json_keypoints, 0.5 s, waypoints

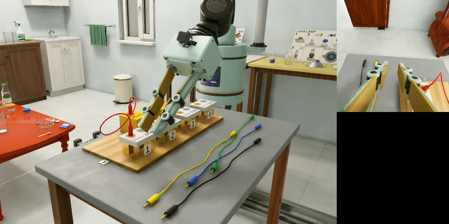R 1084 350 145, 70 -9 -71, -10 -99 2, 30. Camera 1572 746 388, -77 -55 -32, -59 81 0
{"arm": {"points": [1000.5, 360.0, 230.5, 1086.7, 374.5, 144.6, 1081.6, 324.7, 145.7]}}

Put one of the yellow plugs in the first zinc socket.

{"arm": {"points": [1067.7, 411.4, 170.7, 1153.3, 435.7, 86.4, 1152.9, 385.7, 86.5]}}
